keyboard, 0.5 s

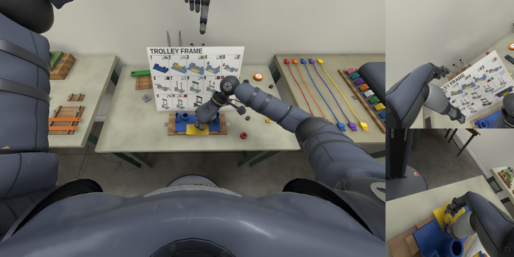R 59 569 303, 0 100 0, -84 0 -54, 18, tips 14 30 124, 24 64 125, 6 63 125, -10 41 58, -21 40 53. L 25 189 443, 0 100 0, 0 0 -100, 96, tips 15 12 123, 21 -106 124, 4 -106 125, -13 -107 122, -28 -104 102. Base. Head 0 63. Camera 613, 0 89 45, 100 0 0

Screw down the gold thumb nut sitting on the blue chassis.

R> f1 s1 e54 x15 thumb 0 -3 2 index 0 2 1 middle -1 1 0 ring 0 2 -1 little 0 1 -1
